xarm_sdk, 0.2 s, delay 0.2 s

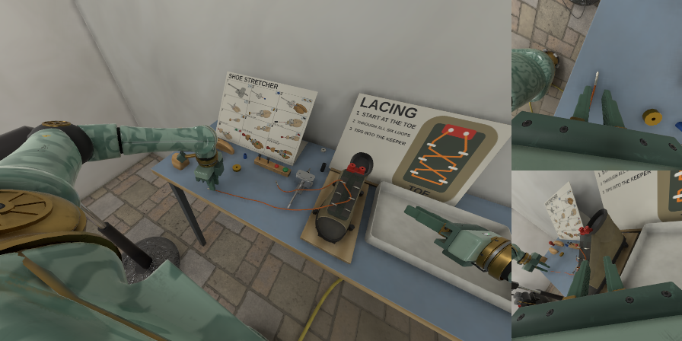R 531 -141 192, 57 73 -38, 63 -69 -37, 24. L 430 415 32, 1 1 -100, 96 27 1, 19. Base. Camera 135 43 572, 58 37 -72, 54 -84 0
right.set_servo_cartesian([530.5, -141.2, 191.8, -135.2, -58.0, 2.3])
right.set_gripper_position(186)
left.set_servo_cartesian([429.6, 414.9, 31.7, 179.3, -0.5, 105.5])
left.set_gripper_position(147)
base.move(0.0, 0.0, 0.0)

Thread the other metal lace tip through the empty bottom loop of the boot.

right.set_servo_cartesian([530.6, -141.4, 191.8, -135.2, -58.1, 2.2])
left.set_servo_cartesian([428.7, 415.6, 27.4, 179.4, -0.6, 105.4])
base.move(-0.1, 0.0, 0.0)
